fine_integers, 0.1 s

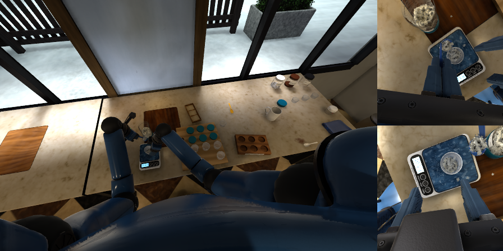R 460 139 159, 8 42 -91, 98 -17 0, 66. L 522 219 225, 27 -13 -95, -71 -70 -10, 6. Base. Head -10 57. Camera 98 -12 922, 53 -10 -84, -18 -98 0
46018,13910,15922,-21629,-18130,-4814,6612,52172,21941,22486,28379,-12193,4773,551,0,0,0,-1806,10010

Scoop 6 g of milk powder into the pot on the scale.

46058,13895,15902,-21631,-18128,-4814,6612,49484,21760,19241,28147,-12046,5222,0,9,-5,-4,-1806,10000
